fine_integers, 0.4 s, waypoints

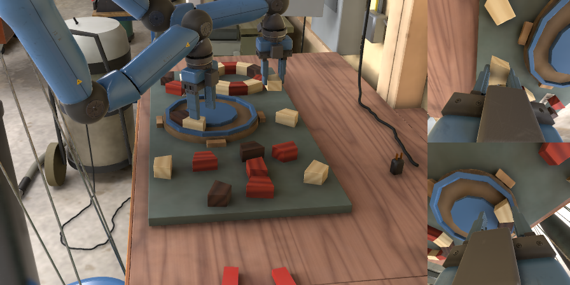R 451 8 103, 5 4 -100, -66 -75 -6, 57. L 671 173 111, 2 0 -100, -100 -2 -2, 38. Base. Camera 358 -1186 657, 9 87 -48, 99 -10 -1
45089,756,10260,-28886,10999,-490,5731,67102,17260,11054,-22331,21877,-263,3830,0,0,0

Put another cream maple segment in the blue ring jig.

53472,-5112,10260,-31084,4469,60,5731,60995,17303,11587,-26581,16502,-490,81,5,-10,-2
